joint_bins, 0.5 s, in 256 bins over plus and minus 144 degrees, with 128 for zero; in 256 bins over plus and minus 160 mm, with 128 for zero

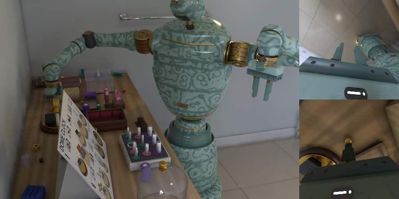R joints 82 86 -86 83 -114 85 44, 423 -595 771, -1 -1 -100, -95 -31 1, 0. L joints 132 75 -91 113 162 -141 75, 426 383 1035, 1 0 -100, -35 -94 0, 34. Torso joints 209. Base. Camera 1548 463 1493, -82 -38 -42, -43 90 1

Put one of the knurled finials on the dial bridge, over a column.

130 129 130 129 126 132 126 68 128 129 128 128 128 128 128 78 128 128 128 128
